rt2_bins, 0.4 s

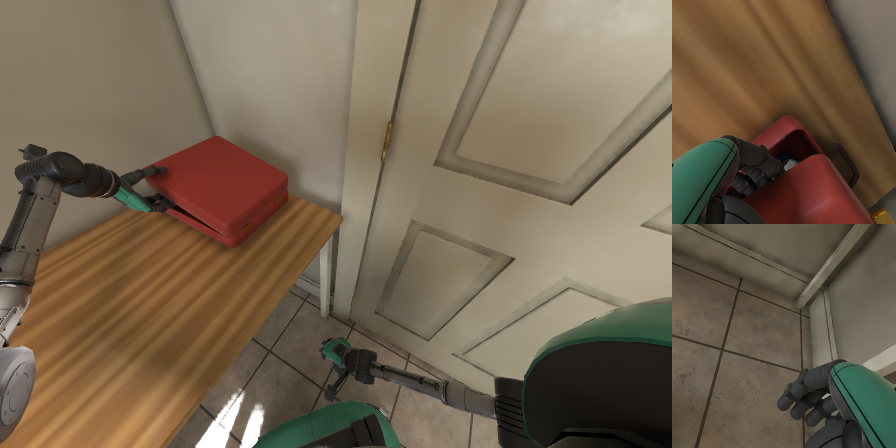R 312 -102 431, -12 4 -99, 92 39 -9, 59, tips 15 10 124, 21 84 126, 4 84 125, -13 85 121, -27 86 109. L 751 256 906, 77 -60 -24, 5 -31 95, 60, tips 15 -9 125, 21 -85 126, 4 -84 126, -12 -85 122, -28 -87 109. Base. Head -17 38. Camera 145 -25 1279, 66 -23 -72, -29 -96 4

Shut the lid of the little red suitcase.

0 128 128 128 128 128 128 96 128 128 128 128 128 128 128 128 128 128 128 128 128 128 128 129 130 121 124 136 121 94 128 128 128 128 128 128 128 128 128 128 128 128 128 128 128 128 128 128 128 128
